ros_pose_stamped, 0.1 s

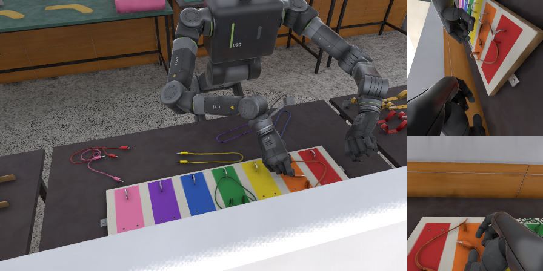R 683 -66 51, 18 54 -83, 95 -30 1, 13, tips 17 27 106, 17 67 108, 6 43 74, -10 41 66, -22 39 60. L 739 140 83, 69 14 -71, -21 98 -1, 13, tips 17 -27 107, 17 -67 108, 6 -43 74, -10 -41 66, -21 -39 60. Base. Camera 1252 -490 748, -74 19 -65, 26 96 -1
right_pose: {position: {x: 0.6827, y: -0.0660, z: 0.0512}, orientation: {x: -0.771, y: -0.564, z: -0.240, w: 0.172}}
right_gripper: {position: 0.0133}
right_thumb: {thumb_x: 0.0169, thumb_y: 0.0268, thumb_z: 0.1061}
right_index: {index_x: 0.0175, index_y: 0.0671, index_z: 0.1076}
right_middle: {middle_x: 0.0060, middle_y: 0.0431, middle_z: 0.0741}
right_ring: {ring_x: -0.0097, ring_y: 0.0406, ring_z: 0.0658}
right_little: {little_x: -0.0215, little_y: 0.0389, little_z: 0.0597}
left_pose: {position: {x: 0.7390, y: 0.1404, z: 0.0834}, orientation: {x: -0.097, y: 0.919, z: 0.037, w: 0.380}}
left_gripper: {position: 0.0127}
left_thumb: {thumb_x: 0.0170, thumb_y: -0.0273, thumb_z: 0.1066}
left_index: {index_x: 0.0174, index_y: -0.0666, index_z: 0.1079}
left_middle: {middle_x: 0.0059, middle_y: -0.0433, middle_z: 0.0741}
left_ring: {ring_x: -0.0100, ring_y: -0.0405, ring_z: 0.0661}
left_little: {little_x: -0.0211, little_y: -0.0393, little_z: 0.0596}
base: {forward: 0.0000, left: 0.0000, turn_left: 0.000}

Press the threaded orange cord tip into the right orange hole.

right_pose: {position: {x: 0.6829, y: -0.0664, z: 0.0512}, orientation: {x: -0.771, y: -0.564, z: -0.240, w: 0.172}}
right_thumb: {thumb_x: 0.0170, thumb_y: 0.0259, thumb_z: 0.1069}
right_index: {index_x: 0.0174, index_y: 0.0669, index_z: 0.1076}
right_middle: {middle_x: 0.0060, middle_y: 0.0431, middle_z: 0.0742}
right_ring: {ring_x: -0.0097, ring_y: 0.0406, ring_z: 0.0659}
right_little: {little_x: -0.0214, little_y: 0.0389, little_z: 0.0598}
left_pose: {position: {x: 0.7390, y: 0.1403, z: 0.0830}, orientation: {x: -0.097, y: 0.919, z: 0.037, w: 0.380}}
left_gripper: {position: 0.0129}
left_thumb: {thumb_x: 0.0169, thumb_y: -0.0278, thumb_z: 0.1066}
left_index: {index_x: 0.0174, index_y: -0.0666, index_z: 0.1078}
left_middle: {middle_x: 0.0058, middle_y: -0.0436, middle_z: 0.0737}
left_ring: {ring_x: -0.0100, ring_y: -0.0402, ring_z: 0.0655}
left_little: {little_x: -0.0217, little_y: -0.0393, little_z: 0.0590}
base: {forward: 0.0000, left: 0.0001, turn_left: 0.000}
